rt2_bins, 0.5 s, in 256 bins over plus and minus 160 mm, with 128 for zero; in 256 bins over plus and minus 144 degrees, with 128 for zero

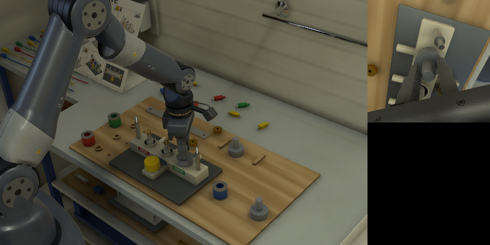R 525 31 856, 1 0 -100, -76 -65 -1, 26. Base. Camera -160 -925 1768, 48 66 -57, 78 -62 -7

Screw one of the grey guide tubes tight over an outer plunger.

0 128 128 128 128 128 128 255 128 128 128
